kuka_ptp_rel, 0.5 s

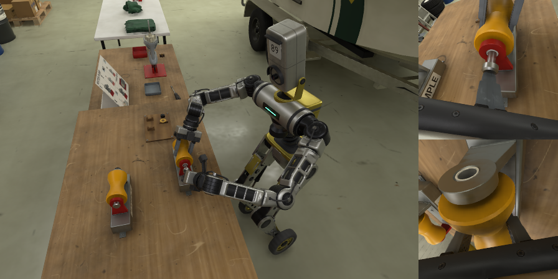R joints 67 32 -56 105 -122 85 162, 528 -72 112, 49 31 -82, -87 25 -42, 52. L joints 57 22 -33 74 -88 81 -89, 560 53 116, 9 -84 -53, -83 23 -50, 0. Torso joints 352. Base. Camera 845 754 961, -36 -66 -65, -88 48 1

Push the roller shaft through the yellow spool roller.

R: GRIP(41.6)
L: PTP_REL {A1 -0.26, A2 -0.80, A3 -0.74, A4 1.17, A5 -0.78, A6 -1.06, A7 1.40}
L: GRIP(0.5)
